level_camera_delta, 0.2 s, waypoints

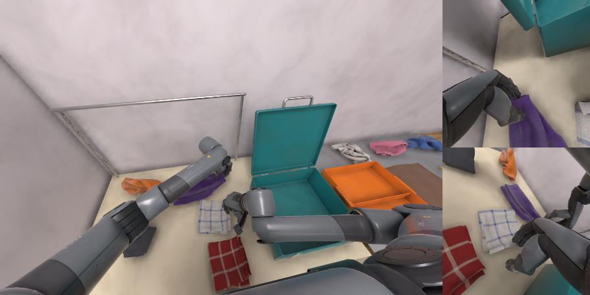R 51 608 226, 11 99 -13, -64 17 75, 40, tips 17 18 124, 26 75 125, 6 75 125, -15 75 121. L 0 632 432, -22 96 -18, -74 -28 -61, 29, tips 17 -24 123, 26 -70 125, 6 -70 124, -15 -70 121. Base. Head -10 45. Camera 681, 0 71 71, 100 0 0

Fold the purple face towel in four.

R500500500500501501501t500500500i500500500m500500500r500500500 L473464491506484494501t500500500i501500500m500500500r500500500 B500500500
